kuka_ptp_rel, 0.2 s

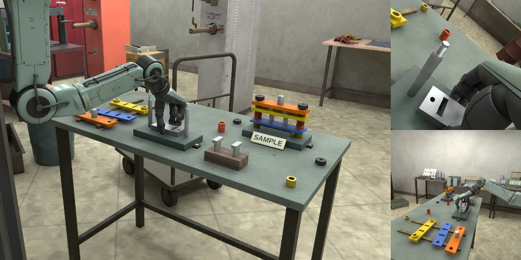R joints -22 -11 117 13 -71 -21, 436 206 45, 0 0 -100, 74 67 0, 41, tips 19 24 149, 31 83 150, 9 84 150, -14 51 67. Torso joints 708. Base. Camera 218 -998 507, 24 90 -36, 97 -24 4

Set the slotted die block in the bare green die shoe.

PTP_REL {A1 -0.02, A2 0.02, A3 -0.35, A4 0.01, A5 0.31, A6 -0.06}
GRIP(28.2)
SET_thumb({thumb_x -4.3, thumb_y -43.9, thumb_z 14.2})
SET_index({index_x 2.6, index_y 21.6, index_z 6.4})
SET_middle({middle_x 1.3, middle_y 19.9, middle_z 7.5})
